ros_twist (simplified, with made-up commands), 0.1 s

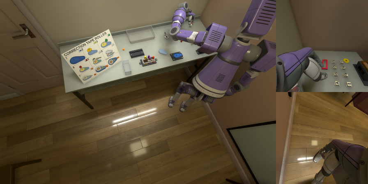R 76 -242 410, 48 19 -86, -87 -1 -49, 96, tips 15 -12 123, 21 106 124, 4 106 125, -13 107 122. L 502 319 958, -27 -44 -86, -87 48 2, 12, tips 15 -28 125, 15 -65 125, 7 -44 74, -10 -40 66. Base. Camera -809 437 1917, 36 10 -93, 38 -92 5

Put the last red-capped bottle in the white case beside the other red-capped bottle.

right_twist: {linear: {x: 0.000, y: 0.000, z: 0.000}, angular: {x: 0.00, y: 0.00, z: 0.00}}
right_gripper: {position: 0.096}
right_thumb: {thumb_x: 0.000, thumb_y: 0.000, thumb_z: 0.000}
right_index: {index_x: 0.000, index_y: 0.000, index_z: 0.000}
right_middle: {middle_x: 0.000, middle_y: 0.000, middle_z: 0.000}
right_ring: {ring_x: 0.000, ring_y: 0.000, ring_z: 0.000}
left_twist: {linear: {x: 0.275, y: -0.010, z: -0.051}, angular: {x: 0.28, y: -0.17, z: 0.39}}
left_gripper: {position: 0.012}
left_thumb: {thumb_x: 0.000, thumb_y: 0.000, thumb_z: 0.000}
left_index: {index_x: 0.000, index_y: 0.000, index_z: 0.000}
left_middle: {middle_x: 0.000, middle_y: 0.000, middle_z: 0.000}
left_ring: {ring_x: 0.000, ring_y: 0.000, ring_z: 0.000}
cmd_vel: {linear: {x: 0.000, y: 0.000}, angular: {z: 0.00}}
